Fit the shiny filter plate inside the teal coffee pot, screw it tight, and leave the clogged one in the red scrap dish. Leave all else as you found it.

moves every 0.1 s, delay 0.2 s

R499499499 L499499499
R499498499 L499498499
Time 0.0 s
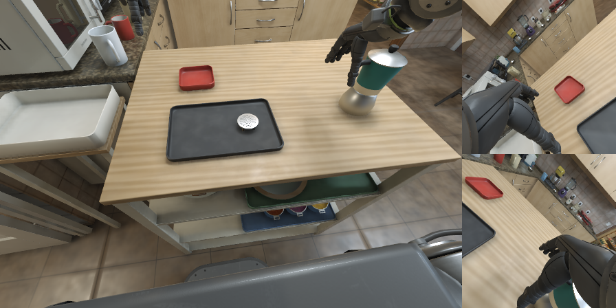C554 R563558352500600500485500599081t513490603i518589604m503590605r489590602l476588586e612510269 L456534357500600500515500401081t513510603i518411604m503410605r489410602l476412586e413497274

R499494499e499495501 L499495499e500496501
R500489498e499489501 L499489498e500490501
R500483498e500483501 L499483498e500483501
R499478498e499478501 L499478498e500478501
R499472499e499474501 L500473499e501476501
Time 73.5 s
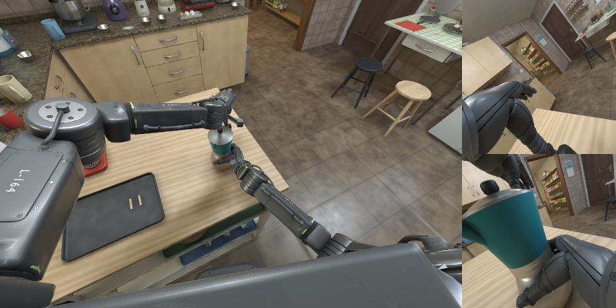C554 R490645356417542537541499591077t514490603i518576606m504583606r490585603l477580590e566624262 L501615382510591540478542412081t511520598i517402600m503402601r489402597l476404579e432559305

L489500438500497500500e473500494
Rr500495501l501498501 L468500444500494500500t500501499e464499491
L449501459500492500500t500502499e456497487
L438501476500491500500t500503499
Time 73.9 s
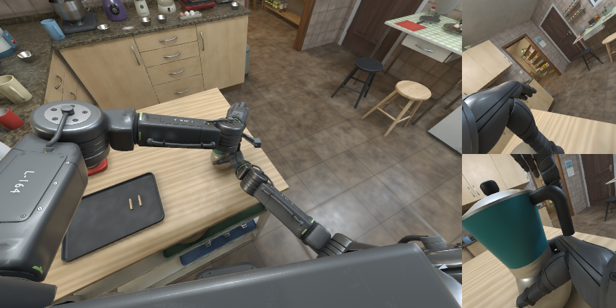C554 R490645356417542537540499591077t514490603i518576606m504583606r491585603l478581589e566624262 L509615362510591541479543412081t516517599i517402600m503402601r489402597l476404579e430560304

L433501498499491500500i500498498
L436501517499491500500t499503499e459492481
L450501529499491501500
L467500534500491501500
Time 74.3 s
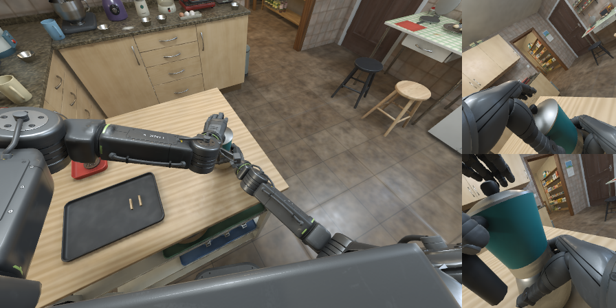C554 R490645356417542537540499591077t514490603i518576606m504583606r490585603l478581589e566624262 L490615352506590543488543411081t517519598i517402600m503402601r489402597l476404579e414559299

L482499530500492501500
L491499522500492500500t498499500
L497499512
hold
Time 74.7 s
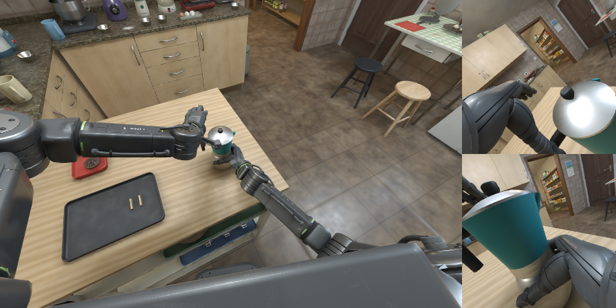C554 R490645356417542537540499591077t514490603i518576606m504583606r490585603l478581589e566624262 L476615363501591542497542409081t517521597i517403601m503402601r489402597l476404579e409558296

Lt499499501
L500500500
Lt500498501
L501500498t500498500
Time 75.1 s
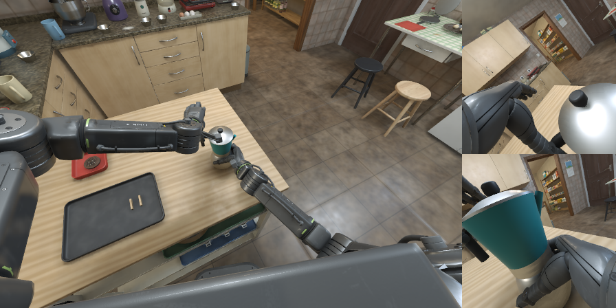C554 R490645356417542537541499591077t514490603i518577606m504583606r490585603l478581589e566624262 L475615366500591542501542409081t516521597i517403601m503402601r489402597l476404579e410558297

L505501488499500500500t501498500
L511501477497500500500t500499500e504500502
L524503470492500500500e513497507
L534504472485500500500t497501501
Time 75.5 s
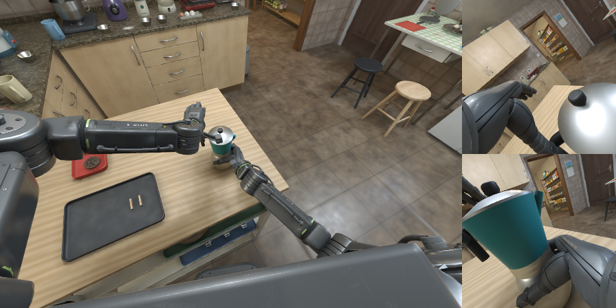C554 R490645356417542537541499591077t514490603i518577606m504583606r490585603l478581589e566624262 L475615365500591542501542409081t516519598i517403601m503402601r489402597l476404579e410559297

L538507483479500500500t498501501
L534510494475500500500t497498501i500506503m500503502r500503502l500503503
Rt496534503m500486500r501496501l500497501 L524511500475500500500t499495503i500512505m500505503r500505503l500505504
L514510502478500499500t499495503m500505503r500506503
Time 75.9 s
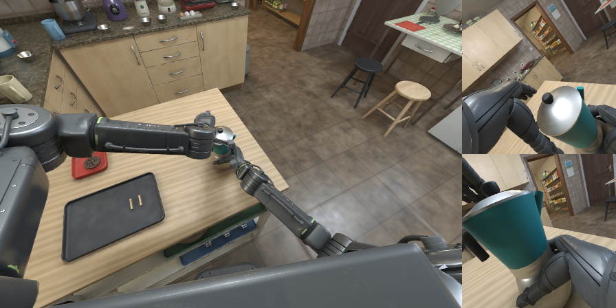C554 R490645356417542537541499591077t514490603i518577606m504583606r490585603l478581589e566624262 L485617356499596528502528404081t514519599i517403601m503402601r489402597l476404579e416558300

L506506501486500499500t500496502i501503501m500505503r500506503l500504503
Rl500491503 Lt500496501i501502501m500505502r500505502l500504503
Lm500506501r500505501l501505503
Lm500505500r500504500l501505503
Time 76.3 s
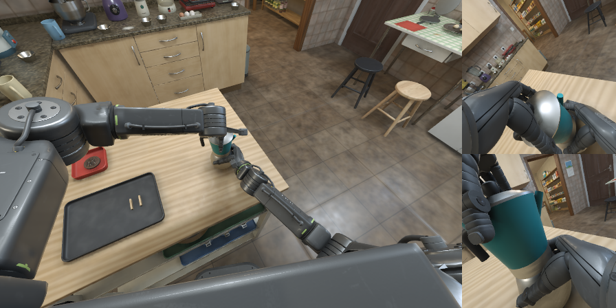C554 R490645356417542537541499591077t514490603i518577606m505583606r491585603l478581589e566624262 L491620356500600502502502400081t512517601i517409603m503408604r489408601l476409583e423557303

L500501499t501500500m500505500r500505500
Lm500506500r500505500
L500500499m500506500r500506500l500502501
Lm500505500r500505500l500503502
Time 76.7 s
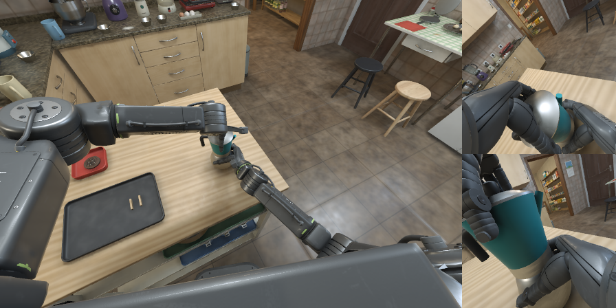C554 R490645356417542537541499591077t514490603i518576606m505582606r491585603l477580590e566624262 L491620355500600500502500400081t512513601i518408603m503414605r490414602l477414587e424557303

L500499498t500493502i500506502m500502500r500501500l500503502
Lt500478504i500513504m500505500
Rl502492502 Lt501466503i500520504m500510500
Lt501466502i500522505m501513500
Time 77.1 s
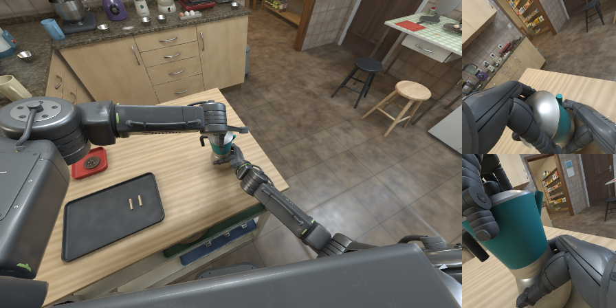C554 R490645356417542537541499591077t514490603i518576606m505582606r491585603l477580590e566624262 L491620355500600500502500400081t513513602i517409603m503418605r490420602l477418589e424557303

Lt500469501m501514500
Li499522504
Li499524505
L499501500500501500500r500501500
L499501500500506500500m501516500r500506501e496496499
L499502500500512500500
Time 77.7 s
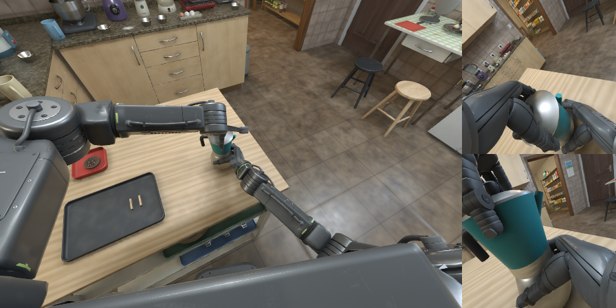C554 R490645356417542537541499591077t514490603i518576606m505582606r491585603l478580590e566624262 L491620355500600500502500400081t513507604i518410604m503417605r490418602l477419589e424557303

L500502500501520500500
L500503500501525500500
L499503500501528500500
L499503499501529500500t497469501m501515499r501504500
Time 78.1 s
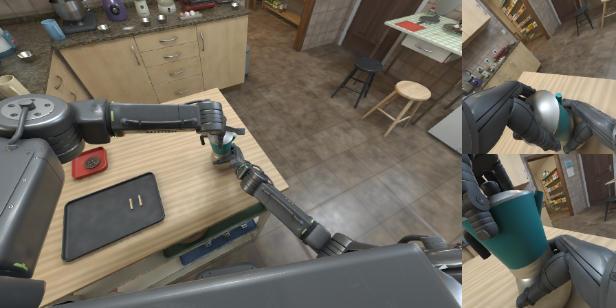C554 R490645356417542537541499591077t514490603i518576606m505582606r491585603l478580590e566624263 L491620355500600500490500400081t514507604i518409604m503417606r489420602l477419589e422555303

L500503499501529500500e489493496
L500503499501529500500
L500503500501526500500t495469501
L500503500501523500500
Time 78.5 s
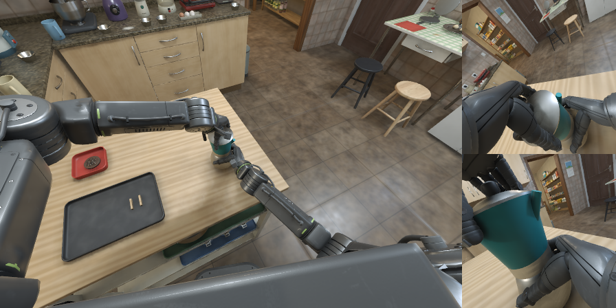C554 R490645356417542537541499591077t514490603i518576606m505582606r491585603l478580590e566624263 L491620355500600500458500409081t515508604i517409604m503417606r489420602l477419589e417554301

L500503499500521499500t492469500r501502500
L500503499500520499500t490469500i501524505r501501500
L500503499501520499500t488469500
L500503499501520500500
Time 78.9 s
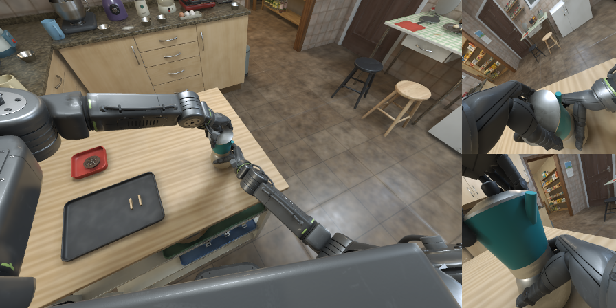C554 R490645356418542538541499591077t514490603i518577606m505583606r491585603l478580590e566624263 L491619355499600500435499424081t518508604i516409603m502417606r489421602l477419589e416551301

L500503498501517500500t486470500i502525505m503515499r502502500
L500503498501513499500t484470499i503525505
L500503498501510499500t483469499
L500503498500510499500t481469499i503524505
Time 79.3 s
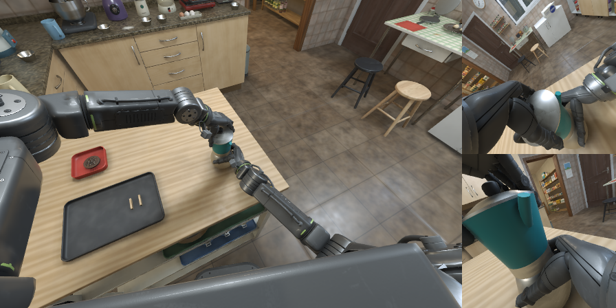C554 R490645357418542539542498591077t515490603i518577606m505583606r491585603l478580590e565624262 L491619355499600500421499439081t518507604i516409603m502417606r489420602l477419589e415552300

L500503498500510500500e501505500
L500503498500511500500t480469498m504515499
R500500500500500500500 L500500500500500500500
Rt493535502m499485499r501497500l503493502
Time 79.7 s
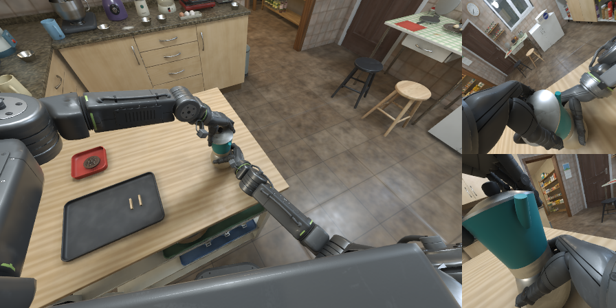C554 R490645357419543540543498590077t515490603i518577606m505583606r491585603l477579590e565624261 L491619355500600500417500444081t518507604i516410603m502417606r490420602l477419589e415553300

hold
Lt483471498i502524505r501507501
Rt492534502r500496501l504493502
Rt495529503i500478499m501488500l503496501 Lt491477501i501521505m502514500r500506501
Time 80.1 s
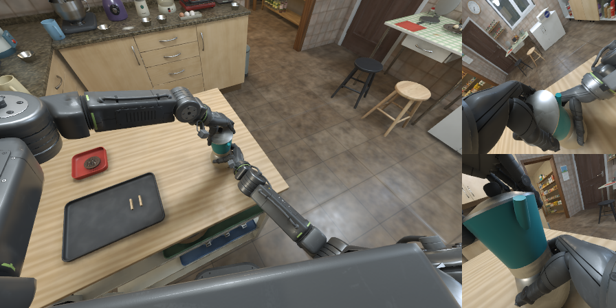C554 R490645357420543542545497589076t516491604i517577606m504582606r491585603l477579590e563625260 L491620355500600499418499442081t512507604i518409604m503416605r490418602l477419589e416552300

Rt496512502i500491500m500495500r500498500l501498501 L501499498t494490501i500508503m501506500r500502500
R501501498t500499500i500501500m500501500r500501500l499500500 L501498498t500499500i499500500m500499500r500499500
Rt500499499l500501500 L501497498t499500500i499500500r500498500l500499499
R502500497t499499499i500501500m500501500r500502500l500501499 L500495498t499500500i500500499m500498500r500497500l500498499
R502500497t499498499i500501500m500502500r500503500l500503499 L500494498500501500500t499501500i501499499m500498500r500497500l500497499
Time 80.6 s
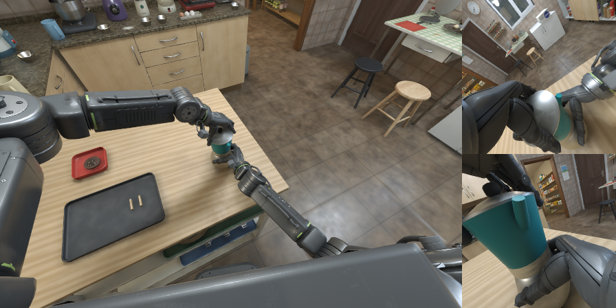C554 R490646357420543541545498589079t517489603i518579605m504584606r491586603l477580590e563625260 L491620355500600499418499443081t513509603i518407603m503416606r490418602l477419589e415552300

R503499496t499500499m500501500r500501500l500502499 L500494498t499499501i501500500m500499500r500499500l500499500
R507499495t499494497i499506500m499509498r500506497l500507497 L500491498t499504499i500493495m500494498r500493499l500494496
R512499494t499488493i499521492m500513494r500507496l500514491 L500488498t499511494i500487490m500488494r500487496l500489492
R519498491t495486491i500522488m500515491r500511494l499518488 L500481499t500514491i500484488m500488494r500486494l499485489
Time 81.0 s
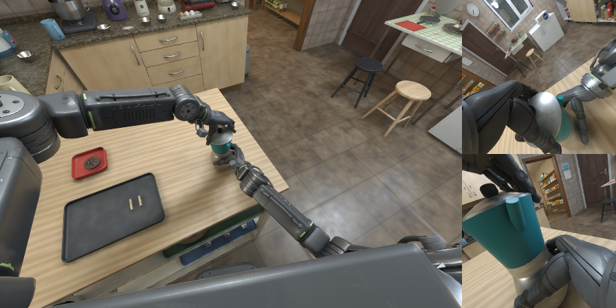C554 R491646356419543540543498590081t516487602i518581605m504586606r491588603l477580590e565624260 L491618355500600500417500444081t513512603i518409603m503413606r490415602l477416588e415552299

R525498488t498491494i501515491r499508495 L501475499t503510494i500492493m500489494
R530498485t499498498m500505497r499508495l499507494e530496488 L501469499t502504497i500498498r499493495
R533497485t500502501i500500499l499503497 L500467498t501500500i499502502l500497497
R532492485l499503497 L500466498t498499500i499503503
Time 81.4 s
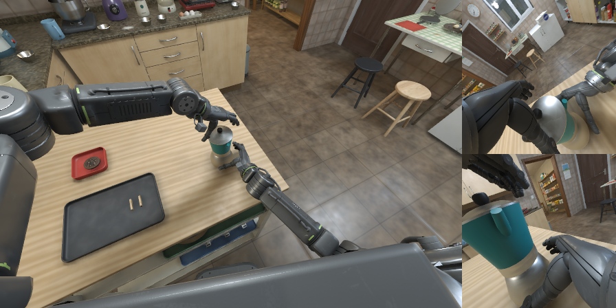C554 R497645353419543540543498590081t513474594i517603596m504601598r490599597l477596580e571623257 L491612355500600499417500444081t513525596i518394593m503400599r490401597l476403579e414549299

R530487486 L500467499
R526485487 L500471499
R522485490 L499475499
R516488492l500501499 L499481499
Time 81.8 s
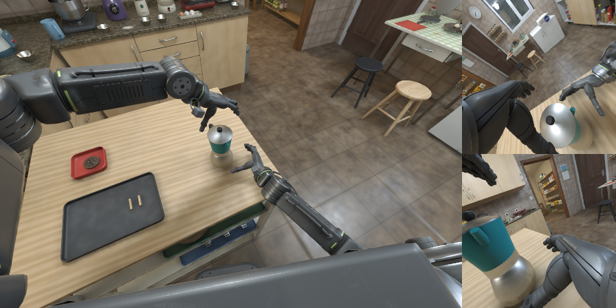C554 R508642348419543540543498590081t513475595i518603595m504603597r490603594l476598577e582620252 L491600355500600500417500444081t513524596i517397596m503397597r489397594l476400576e413543298

R511491494 L500486499
R506494496 L500492499
hold
hold
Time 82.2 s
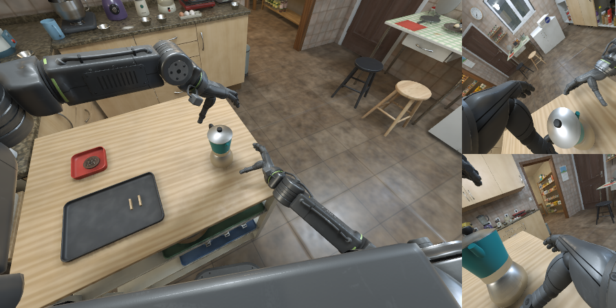C554 R515638345419543540543498590081t513476595i518603595m504603597r490603594l476599577e589617250 L491593355500600499417500444081t512524596i517397596m503397597r489397594l476400576e412541298

hold
hold
hold
hold
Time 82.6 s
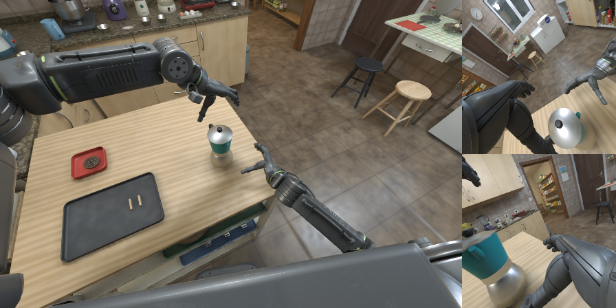C554 R515637345419543540543498590081t513476595i518603595m504603597r490603594l476599577e590616250 L491592355500600499417499444081t512524596i517397596m503397597r489397594l476400576e412540298

hold
hold
hold
hold
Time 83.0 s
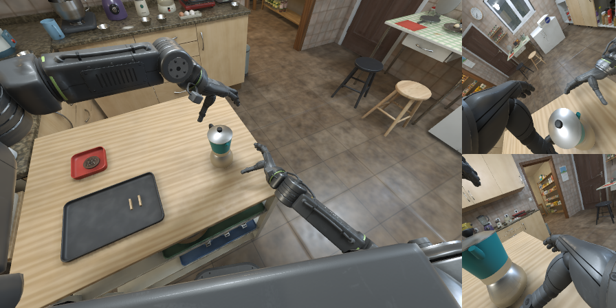C554 R515637345419543540543498590081t513476595i518603595m504603597r490603594l476599577e590616250 L491592355500600499417499444081t512524596i517397596m503397597r489397594l476400576e412540298

hold
hold
hold
hold
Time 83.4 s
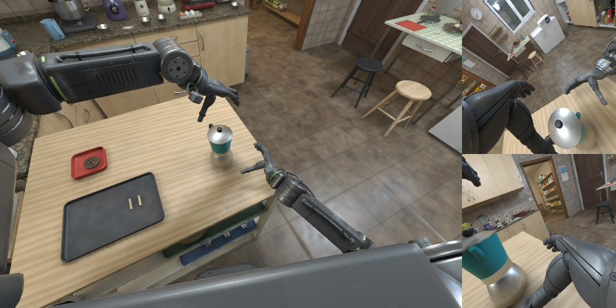C554 R515637345419543540543498590081t513476595i518603595m504603597r490603594l476599577e590616249 L491592355500600499417499444081t512524596i517397596m503397597r489397594l476400576e412540298

done
